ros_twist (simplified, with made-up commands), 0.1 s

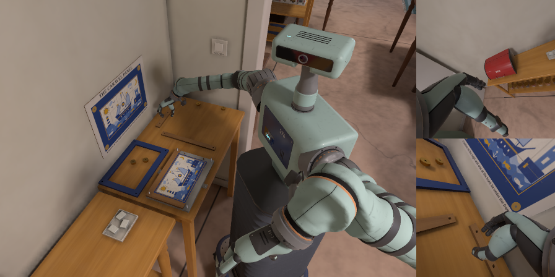R 330 -642 66, 0 1 -100, 96 -27 0, 35, tips 13 15 104, 18 63 105, 4 64 105. L 377 413 575, 0 0 -100, -100 0 0, 81, tips 13 10 103, 18 -89 104, 3 -90 105. Base. Camera 511 601 1092, -23 -68 -70, -95 31 0

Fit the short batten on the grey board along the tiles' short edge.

right_twist: {linear: {x: 0.036, y: -0.144, z: -0.015}, angular: {x: 0.00, y: -0.01, z: -1.14}}
right_gripper: {position: 0.036}
right_thumb: {thumb_x: 0.000, thumb_y: 0.000, thumb_z: 0.000}
right_index: {index_x: 0.000, index_y: 0.000, index_z: 0.000}
right_middle: {middle_x: 0.000, middle_y: 0.000, middle_z: 0.000}
left_twist: {linear: {x: 0.000, y: 0.000, z: 0.000}, angular: {x: 0.00, y: 0.00, z: 0.00}}
left_gripper: {position: 0.081}
left_thumb: {thumb_x: 0.000, thumb_y: 0.000, thumb_z: 0.000}
left_index: {index_x: 0.000, index_y: 0.000, index_z: 0.000}
left_middle: {middle_x: 0.000, middle_y: 0.000, middle_z: 0.000}
cmd_vel: {linear: {x: 0.000, y: 0.000}, angular: {z: 0.00}}
